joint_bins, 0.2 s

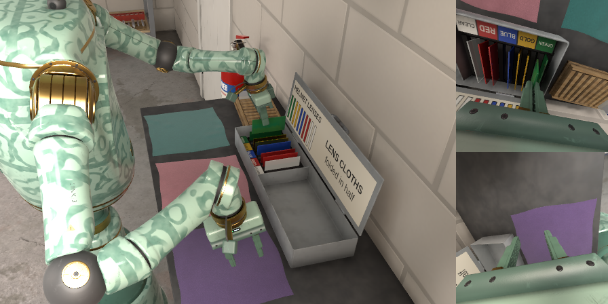R joints -8 63 0 129 85 -103 -23, 351 -382 123, 26 -1 -97, -96 1 -26, 50. L joints 53 19 -51 82 75 -112 79, 559 139 104, 25 0 -97, 0 100 0, 2. Torso joints 415. Base. Camera 160 -998 861, 19 78 -59, 97 -24 0

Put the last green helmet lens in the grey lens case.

128 128 128 128 128 128 128 115 123 127 126 121 118 141 120 9 128 128 128 128
